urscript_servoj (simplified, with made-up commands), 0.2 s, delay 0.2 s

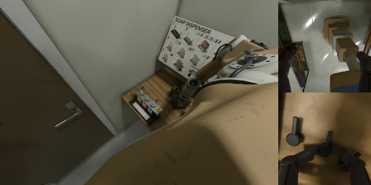R joints 50 73 -121 92 -20 -12 87, 155 -510 868, 0 1 -100, 96 28 0, 16, tips 0 -17 145, 0 16 146. L joints 142 21 -121 96 -84 56 -119, 332 229 1363, -18 0 -98, 0 -100 0, 126, tips 0 75 146, 0 -74 147. Torso joints 727. Base. Head -40 55. Camera 69 -49 1586, 44 -37 -82, -64 -77 0
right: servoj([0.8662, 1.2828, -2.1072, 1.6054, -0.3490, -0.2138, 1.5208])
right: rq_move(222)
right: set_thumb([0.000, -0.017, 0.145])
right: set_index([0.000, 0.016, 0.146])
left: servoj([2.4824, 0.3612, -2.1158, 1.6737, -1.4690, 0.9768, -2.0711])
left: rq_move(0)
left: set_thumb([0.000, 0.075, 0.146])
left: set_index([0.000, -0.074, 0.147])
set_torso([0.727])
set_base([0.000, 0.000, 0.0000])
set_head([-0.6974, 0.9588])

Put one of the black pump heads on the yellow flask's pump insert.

right: servoj([0.9880, 1.3988, -2.0408, 1.7988, -0.5431, -0.2875, 1.5489])
right: rq_move(252)
right: set_thumb([0.000, -0.003, 0.140])
right: set_index([0.000, -0.003, 0.137])
left: servoj([2.4824, 0.3618, -2.1164, 1.6736, -1.4690, 0.9766, -2.0721])
set_base([0.000, 0.000, -0.0001])
